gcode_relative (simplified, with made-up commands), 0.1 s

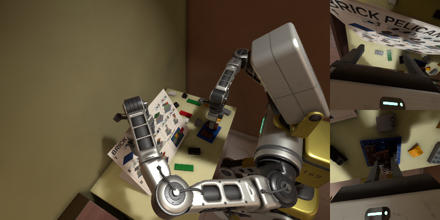R 313 -121 67, 0 0 -100, 3 -100 0, 30. L 503 220 240, 0 0 -100, 0 -100 0, 110. Base. Camera 194 496 851, 38 -56 -73, -87 -49 -8

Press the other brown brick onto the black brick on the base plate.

T1 G91 G1 X1.4 Y-4.9 Z-3.5 A0.0 B-0.1 C-2.0 S20.5
